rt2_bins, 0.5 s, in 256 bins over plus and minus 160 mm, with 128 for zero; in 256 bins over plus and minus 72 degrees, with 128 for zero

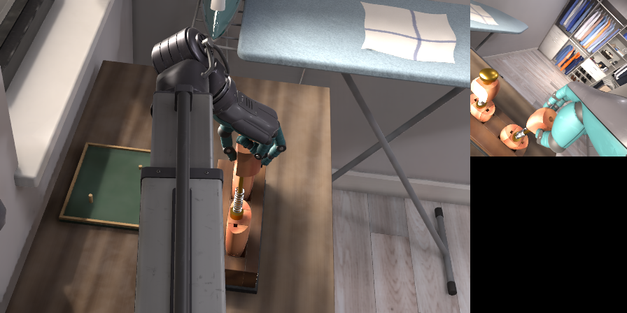R 654 14 280, 1 -3 -100, 18 -98 3, 37, tips 15 20 122, 24 72 123, 6 72 123, -8 28 64, -17 31 57. Base. Camera -167 -30 1053, 72 6 -69, 17 -98 9

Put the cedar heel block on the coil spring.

0 128 128 97 128 128 128 193 128 128 128 128 128 128 128 128 128 128 128 128 128 128 128 128 128 128
